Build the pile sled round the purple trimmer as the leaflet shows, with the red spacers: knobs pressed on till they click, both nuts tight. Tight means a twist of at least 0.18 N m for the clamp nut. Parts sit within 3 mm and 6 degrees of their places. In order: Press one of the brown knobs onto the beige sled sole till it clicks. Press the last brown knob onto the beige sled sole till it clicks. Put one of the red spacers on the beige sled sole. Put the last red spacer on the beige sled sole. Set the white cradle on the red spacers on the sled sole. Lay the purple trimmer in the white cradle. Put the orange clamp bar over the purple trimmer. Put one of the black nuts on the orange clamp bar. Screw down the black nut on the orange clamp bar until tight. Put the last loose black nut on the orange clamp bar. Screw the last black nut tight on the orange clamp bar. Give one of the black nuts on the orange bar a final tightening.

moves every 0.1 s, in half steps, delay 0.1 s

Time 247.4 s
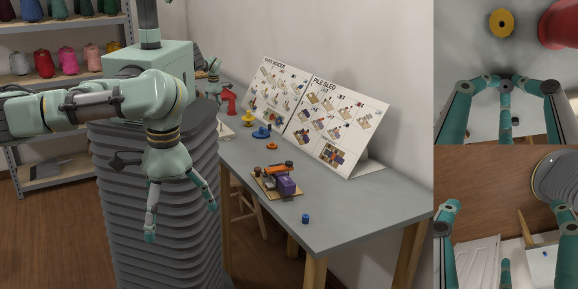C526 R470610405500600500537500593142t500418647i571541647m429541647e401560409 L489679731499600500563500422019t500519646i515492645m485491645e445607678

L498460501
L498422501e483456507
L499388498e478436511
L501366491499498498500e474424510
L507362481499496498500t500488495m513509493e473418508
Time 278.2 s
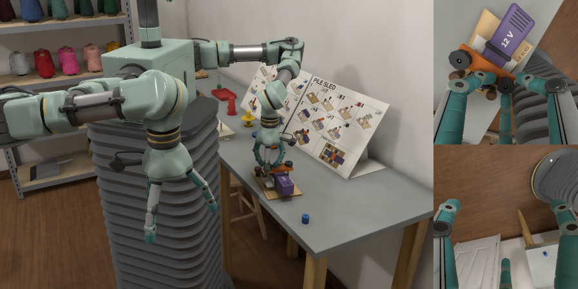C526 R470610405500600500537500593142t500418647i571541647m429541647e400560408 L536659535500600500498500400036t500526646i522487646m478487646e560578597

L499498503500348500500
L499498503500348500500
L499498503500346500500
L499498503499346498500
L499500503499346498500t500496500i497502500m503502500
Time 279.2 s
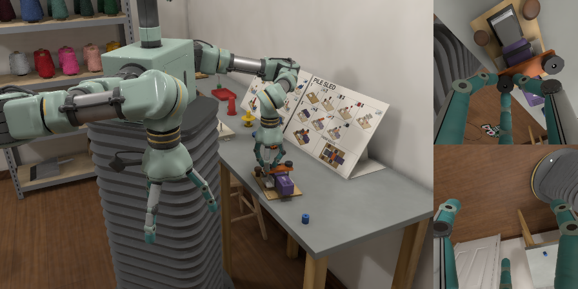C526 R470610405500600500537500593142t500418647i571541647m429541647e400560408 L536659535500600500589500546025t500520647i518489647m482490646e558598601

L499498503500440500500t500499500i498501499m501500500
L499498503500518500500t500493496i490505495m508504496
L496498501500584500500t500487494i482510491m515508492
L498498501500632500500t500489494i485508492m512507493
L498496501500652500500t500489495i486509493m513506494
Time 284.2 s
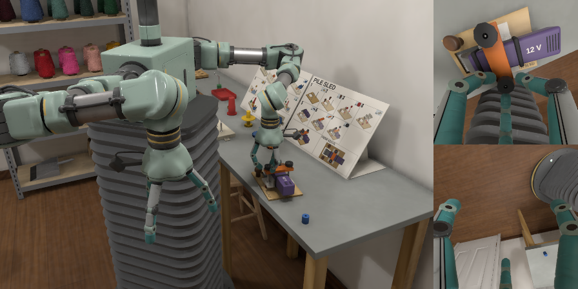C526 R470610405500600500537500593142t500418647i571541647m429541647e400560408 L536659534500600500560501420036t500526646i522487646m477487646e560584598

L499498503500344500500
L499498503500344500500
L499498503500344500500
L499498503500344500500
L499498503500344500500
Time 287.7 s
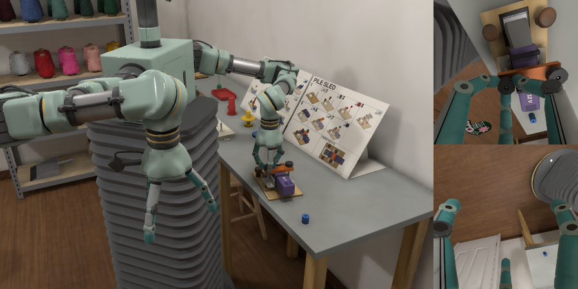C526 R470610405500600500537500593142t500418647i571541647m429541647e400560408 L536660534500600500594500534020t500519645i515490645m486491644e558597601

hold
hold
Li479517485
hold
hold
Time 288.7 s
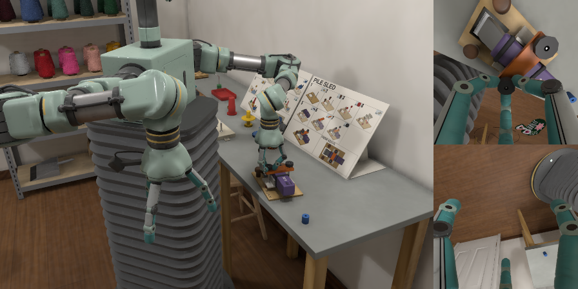C526 R470610405500600500537500593142t500418647i571541647m429541647e400560408 L536660534501600500596499472020t500519645i514489645m485492644e559591600

L501510504501604502500
L501510504501578502500i480519485
hold
hold
Li481520485m523512486
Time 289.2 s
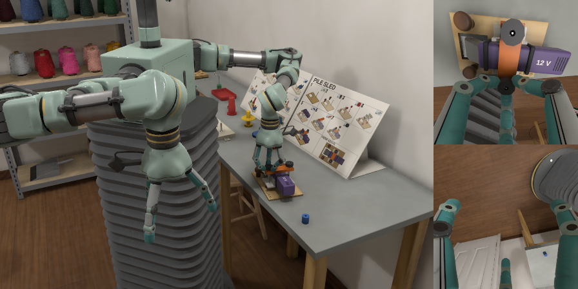C526 R470610405500600500537500593142t500418647i571541647m429541647e400560408 L536660534500600500573500432020t500519645i514489644m484492644e560586599

hold
hold
L501510502500528500500i482521485m523511486
L501510502500554500500
L501510502500578500500
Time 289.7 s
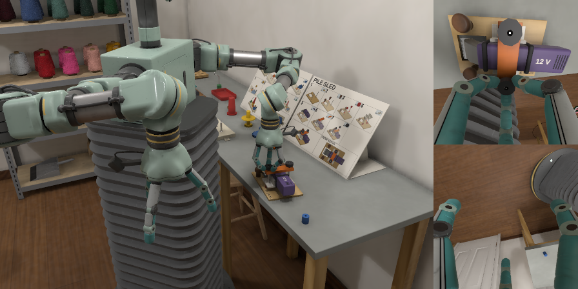C526 R470610405500600500537500593142t500418647i571541647m429541647e400560408 L536660534500600500566500425020t500519645i514489644m485492644e560585599

L501510504500588500500
L501510502500590500500
L501510502500588500500t499481490i483523485
L499510503500564500500
L499510503500540500500t499481490m525509487
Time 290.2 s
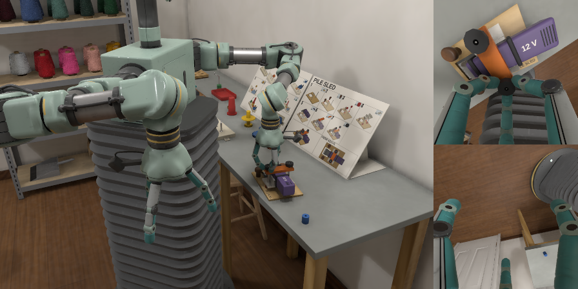C526 R470610405500600500537500593142t500418647i571541647m429541647e400560408 L537660534500600500516500401021t500519645i513489644m482494645e560580597

hold
Lt499481490i480514487m527508486
Lt499482490i479512487
hold
L497510505502512499500
L497510505502532499500t499482491i479511487m528507486
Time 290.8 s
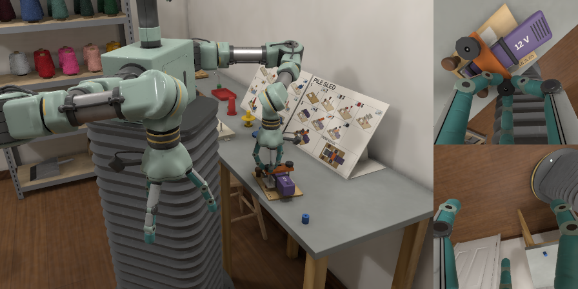C526 R470610405500600500537500593142t500418647i571541647m429541647e400560408 L537660534500600500509500400020t500518644i516496644m481493645e560579597

L497510505502540499500
L495510506499534498500
hold
Lt499483490i480513486m531504485
Lt499483491i479513486
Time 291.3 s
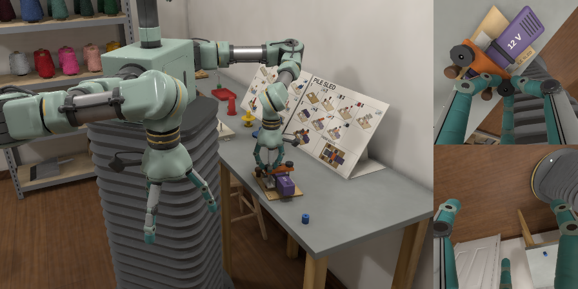C526 R470610405500600500537500593142t500418647i571541647m429541647e400560408 L537660534500600500492500400020t500517644i515493645m480495645e560578596

Lt499483491
L498510507502500499500t499483491m530502486
L498510507502488499500t499485492i480512487m529501487
L498508507502474499500t499489495i485509492m521504491
L498500507502474499500t500496499i495503498m508501498
L496492508t500501500i500499500m499500500
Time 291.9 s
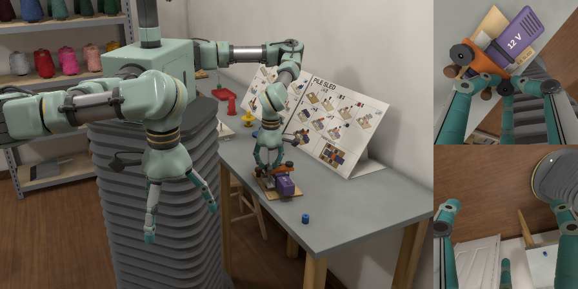C526 R470610405500600500537500593142t500418647i571541647m429541647e400560408 L537660534500600500499500400021t500518644i516493645m481494645e560579596

L496490508t500502500i501498500m498500500
Lt500502499i502497500m497500500
Lt500501499
hold
hold
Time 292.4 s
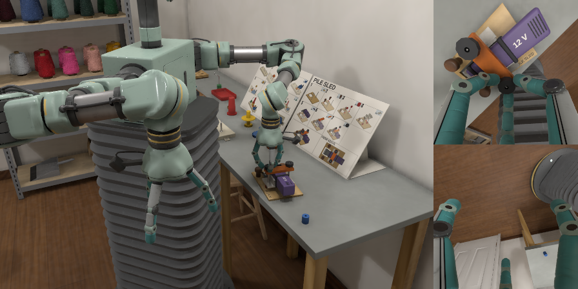C526 R470610405500600500537500593142t500418647i571541647m429541647e400560409 L537659534500600501504501400028t500522645i518491645m478493645e560578597

hold
Lt500498499
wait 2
L499482503
L501464502498496501500
L505440503498486501500t500498499e498456507
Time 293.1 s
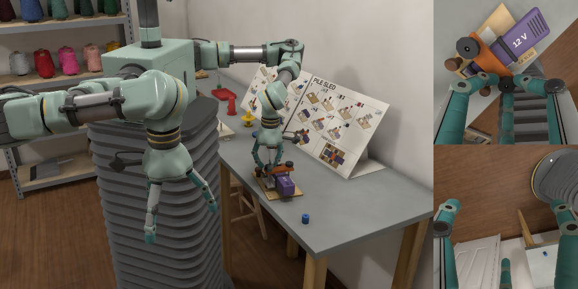C526 R470610405500600500537500593142t500418647i571541647m429541647e400560408 L537658534500600501504501400028t500522644i519490645m478493645e560577597

L510430505498470501500t500502500i504498500m497498500e497454516
L517436507499446498500t500505502i505497501m497495501e498466520
L524454509500422500500t500507502i505496501m498494501e498490520
L530472509500404500500t500505502i504497501m499495501
L537486510500392500500t500503501
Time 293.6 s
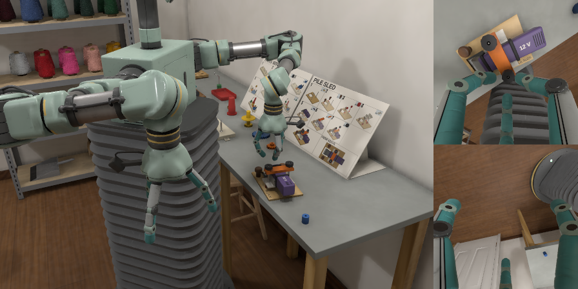C526 R470610405500600500537500593142t500418647i571541647m429541647e400560408 L540647535500600500540500408038t500527646i524487646m476488646e560571601

L537496511500388500500t500502501m499498500
L537498511500386500500
L537496511500384500500
L537496510500384500500
L535498510500386500500
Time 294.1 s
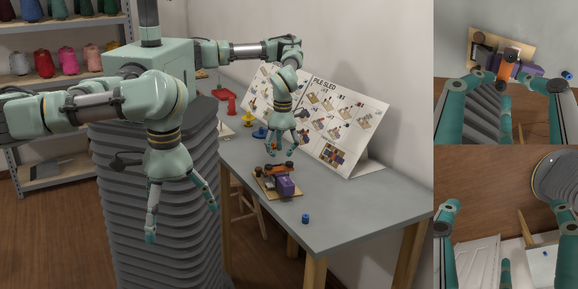C526 R470610405500600500537500593142t500418647i571541647m429541647e400560408 L548646537500600500592500462041t500529647i525486646m475486646e560576605

L537502510499388498500
L531512511500400500500
L528526508500414500500
L519544507500438500500
L512558505499458498500
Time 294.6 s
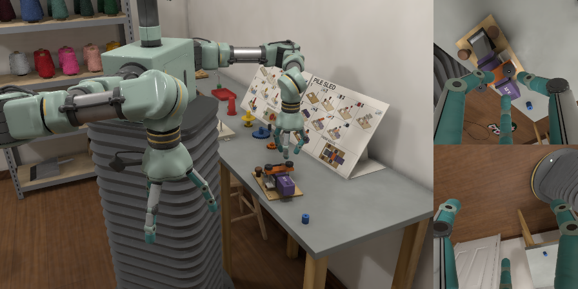C526 R470610405500600500537500593142t500418647i571541647m429541647e400560408 L554650538500600500597500526041t500529647i525486646m475486646e559583608

L506558505499478498500
L501548504
L501530504500496500500
L499514503
hold
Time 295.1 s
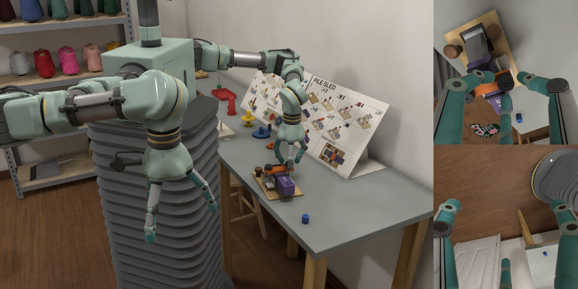C526 R470610405500600500537500593142t500418647i571541647m429541647e400560408 L555659538500600500593500536041t500529647i525486646m475486646e559589608

hold
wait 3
Lt500492500i494503500m507504500
Lt500488500i491505500m510505500
Li490505500m510505500
Lt500497499i496502499m504502499
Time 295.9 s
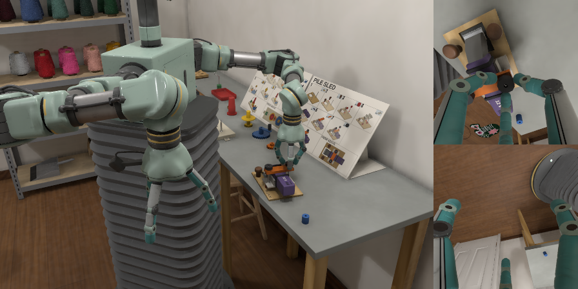C526 R470610405500600500537500593142t500418647i571541647m429541647e400560408 L555659538500600500593500536025t500520647i518490646m482490647e559590608

Lt500491495i489506494m511507494
Lt500483490i480512487m520512487
L499500503t500479489i476514484m524514484
L499502503t500480489
L499506503i477514485m522514485
L499512503i478515485
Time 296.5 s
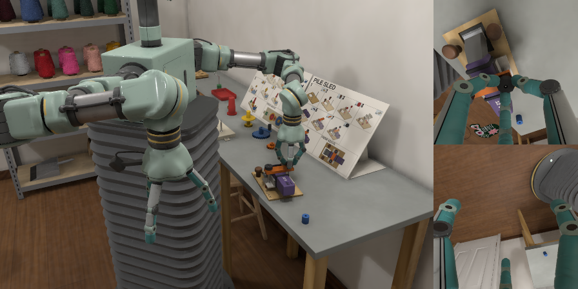C526 R470610405500600500537500593142t500418647i571541647m429541647e400560408 L555659538500600500593500536020t500518645i516490645m485490645e559590608

L499512503500526500500
L499512503500570500500
L499512503500614500500
L499512503500642500500
L499510503500652500500
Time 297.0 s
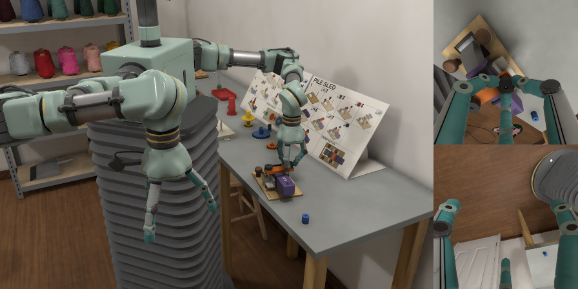C526 R470610405500600500537500593142t500418647i571541647m429541647e400560408 L555660538500600500600499491020t500518645i515489644m485492644e559587607

L499510503500656500500i480517486
L499510503500658500500
L499510503500658500500
L498510501500658500500
L498510501502658499500i481519486m523512486
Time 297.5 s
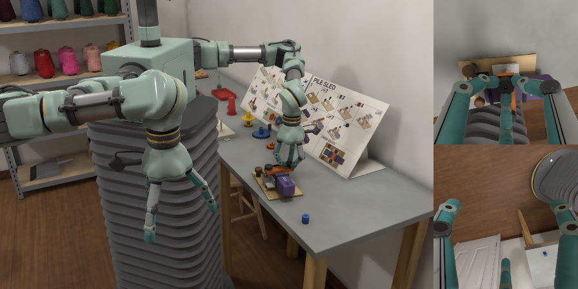C526 R470610405500600500537500593142t500418647i571541647m429541647e400560408 L555660538500600499543499410020t500518645i514488644m484492644e560579605

L498510501502634499500
L498510501500588500500i483521486m523511486
hold
hold
L498510501500506500500
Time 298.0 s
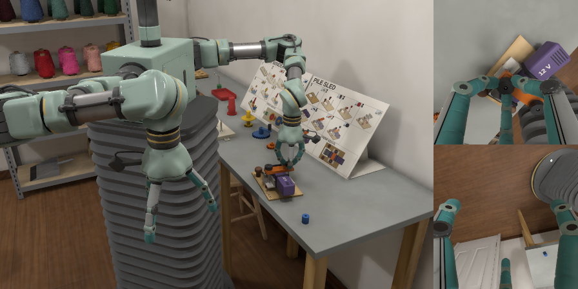C526 R470610405500600500537500593142t500418647i571541647m429541647e400560408 L555660538500600499486499401020t500518645i513488644m483492645e560575604

Li484523486m525510485
L498510501500508500500
L498510501500528500500
L498510501500554500500
L498510501501574502500
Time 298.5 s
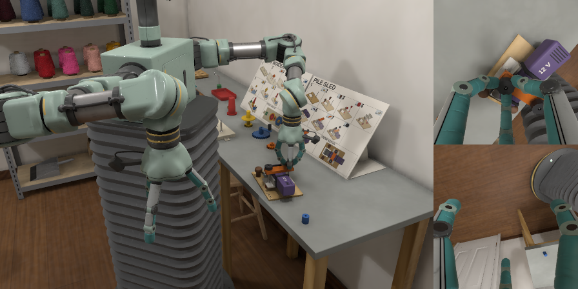C526 R470610405500600500537500593142t500418647i571541647m429541647e400560408 L555660538500600499476500403020t500518645i514488644m484492645e560574603

L498510501501580502500i485524486m524509486
L498508501500562500500
L496508501500538500500
hold
Lt499481490i486525486m525509486
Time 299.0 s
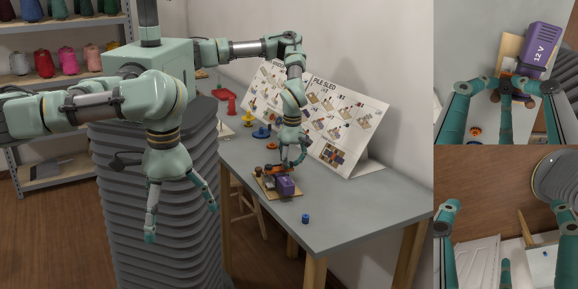C526 R470610405500600500537500593142t500418647i571541647m429541647e400560408 L555660538500600500443500418020t500518645i513488644m484492645e560572602

hold
hold
L496510501500532500500
L496510501500556500500t499481490i486526486m525508486
L496510501500556500500e500488481
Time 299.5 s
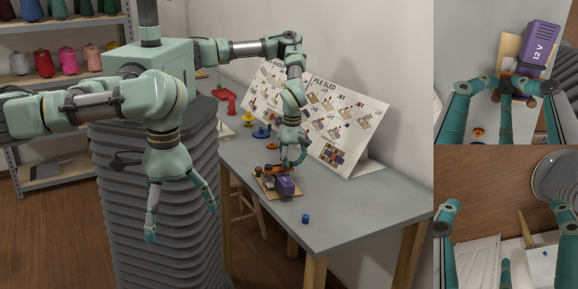C526 R470610405500600500537500593142t500418647i571541647m429541647e400560408 L555660538500600499434500424020t500518645i514489644m484492645e560571602

L498508501500538500500e500494487
hold
Lt499481490i487527486
L496508501
hold
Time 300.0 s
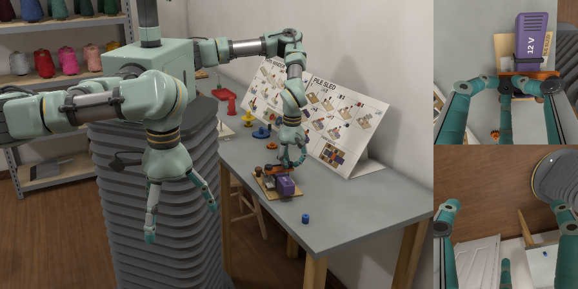C526 R470610405500600500537500593142t500418647i571541647m429541647e400560408 L555660538500600499424500435020t500518645i514489644m484491645e560569601

L496508501500516500500
L496508501500536500500
L496508501500546500500
L496508501501538502500
Lt499480489i485521486
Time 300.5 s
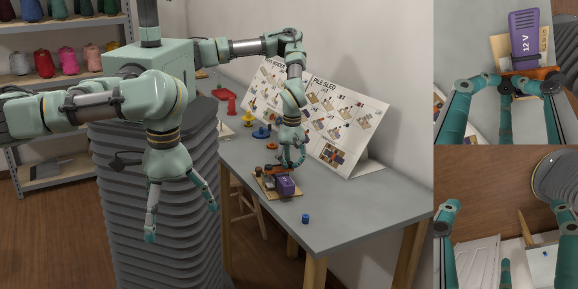C526 R470610405500600500537500593142t500418647i571541647m429541647e400560408 L554660538500600499414499450018t500515644i515508640m485488645e560569601

Lt499484491i488498496m524514484
Lt500487494i481489496m517519487
Lt500493497i480489496m510515492
Lt500495499i482490497m509511494
L503502503501498497500t500513508i506483510m489497508
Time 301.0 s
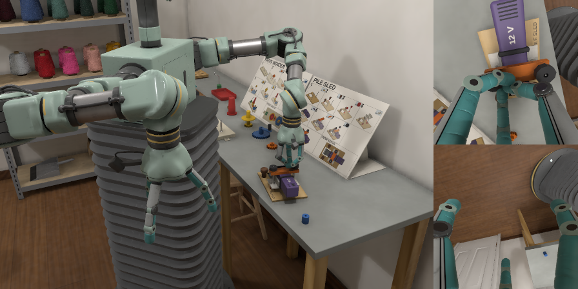C526 R470610405500600500537500593142t500418647i571541647m429541647e400560408 L554661538499600499411499454002t500503640i511513637m498493640e560569600

L504504505501494497500m489497507
L504504505502490499500t500513506
Li505486506m493500502
Lt500508503i504486505
L502506506500496500500t500507502i504485505
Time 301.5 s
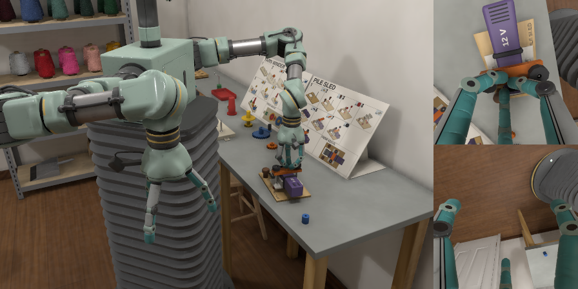C526 R470610405500600500537500593142t500418647i571541647m429541647e400560408 L554660538500600500413500451013t500512644i515504644m486491647e560569600

Lt500507502i504484505
Lt500507502i504483504
Lt500506502i504483504
L501498504500500500500t500506503i504482505
Li504481504
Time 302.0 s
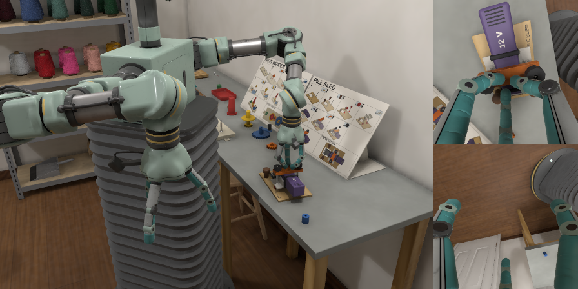C526 R470610405500600500537500593142t500418647i571541647m429541647e400560408 L554660537500600499413500450017t500517645i515495646m486492647e560569600

Li502481504
Lt500503502i502482503
L499502504
Li503486502
L499500504
L500494506i503488502
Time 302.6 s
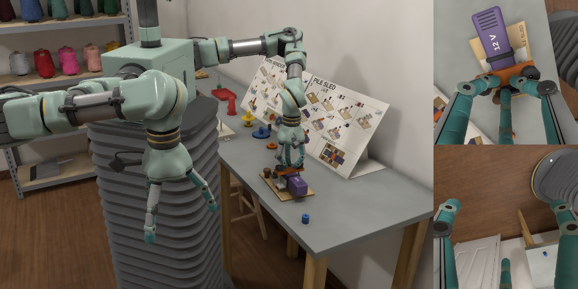C526 R470610405500600500537500593142t500418647i571541647m429541647e400560408 L554660537500600499413500451017t500515646i514489647m486492647e560568600

L500482506
L502466506i503490501
L506456505t500512502i507489500m495497500
L512458505t500519501i512487498m489494500
L520468504t500515499i513490498
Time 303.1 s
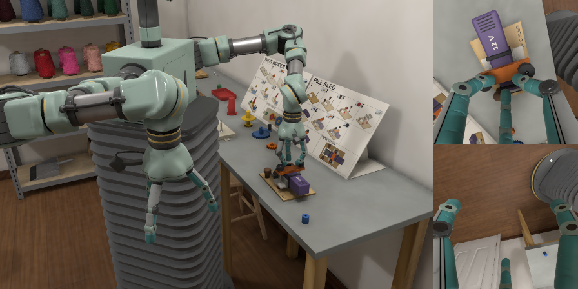C526 R470610405500600500537500593142t500418647i571541647m429541647e400560408 L555654537500600499413500450036t500527648i521478648m482489647e559565602

L528482504t500504498i507502498
L533492504t500497499i500510499
L535496504502500499500t500495500i497511500
L531498505t500497500
L525498505
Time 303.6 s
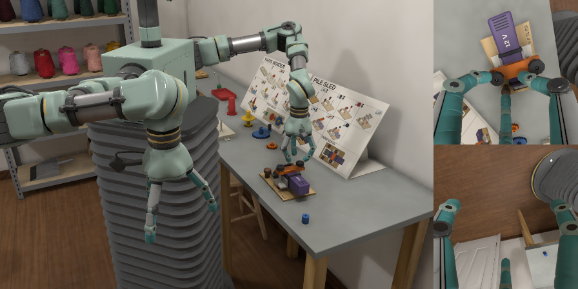C526 R470610405500600500537500593142t500418647i571541647m429541647e400560408 L561653538500600500413500450043t500529647i526484647m475486647e559564602

L516498503
L508498504500500500500
hold
hold
hold
L502504506
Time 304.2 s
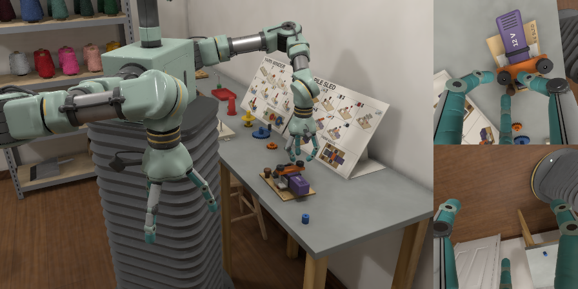C526 R470610405500600500537500593142t500418647i571541647m429541647e400560408 L564653538500600500413500450042t500529647i525485647m475486647e559564602

L502512508
L505524509
L502532508
L502530506
L499524504
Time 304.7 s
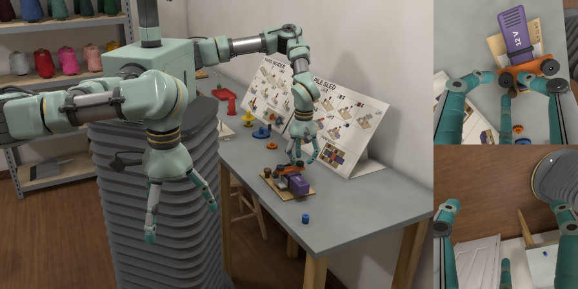C526 R470610405500600500537500593142t500418647i571541647m429541647e400560408 L564657539500600500413500450042t500529647i525485647m475486647e559567602

hold
hold
hold
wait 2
Lt500495500i496502500m504502500
Lt500488500i490506500m510506500
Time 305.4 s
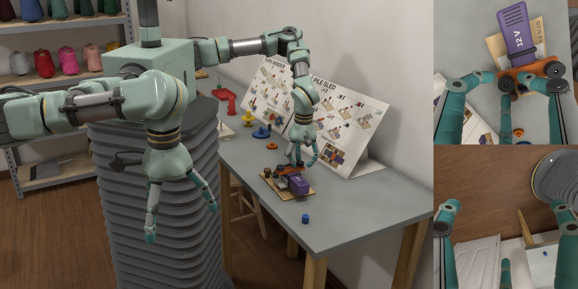C526 R470610405500600500537500593142t500418647i571541647m429541647e400560408 L564659539500600500413500450041t500528647i525485647m475486647e560568602

Lt500494498i492505497m508505497
Lt500498500i498502500m502501500
L499498503t500497499i498501499m502501499
Lt500487495i487507494m513507494
Lt500479490i476514486m524514486
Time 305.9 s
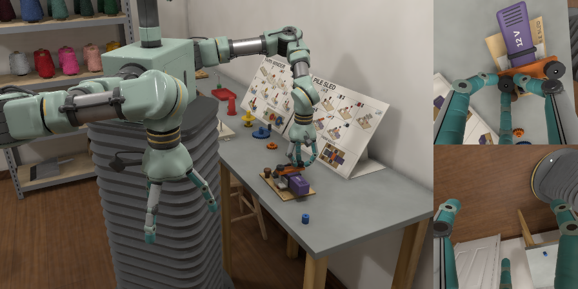C526 R470610405500600500537500593142t500418647i571541647m429541647e400560408 L564659539500600500413500450023t500521646i517490646m484490645e560568602

Lt500475487i472516481m527516481
Lm526515482
L499502503
L499508503
L499514503
L499518503500504500500
L501518504500516500500
L501516504501532502500
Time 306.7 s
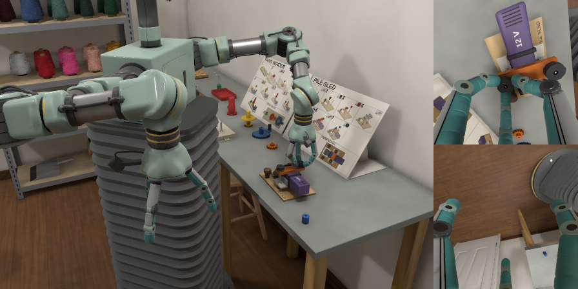C526 R470610405500600500537500593142t500418647i571541647m429541647e400560408 L564659539500600500413500451020t500518645i515491645m485491645e560568602

L501516504501544502500
L501516504501546502500
L499514504500536500500
hold
Li477518484m529510483
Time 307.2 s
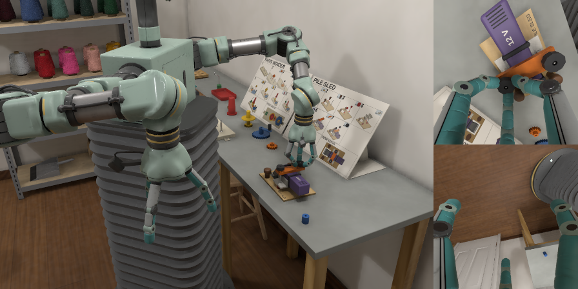C526 R470610405500600500537500593142t500418647i571541647m429541647e400560408 L564660539500600500403500474020t500518645i513488644m483496644e560568601

L499512504
hold
hold
L499512504501510502500
L499512504501520502500
L499512504500528500500t500478488i478520484m530508483
